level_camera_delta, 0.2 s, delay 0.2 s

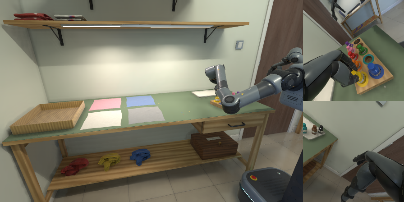R 1096 284 1331, 0 100 0, -17 0 98, 96, tips 17 -13 122, 29 106 123, 6 107 125, -18 107 121. L 543 396 1166, 0 100 0, -88 0 -47, 13, tips 17 -31 124, 25 -59 125, 6 -62 125, -14 -43 56. Base. Camera 489, -1 36 93, 100 2 0

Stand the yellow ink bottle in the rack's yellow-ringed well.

R500500500 L500511500500500500487t503481494i499511496m500508497r500500500
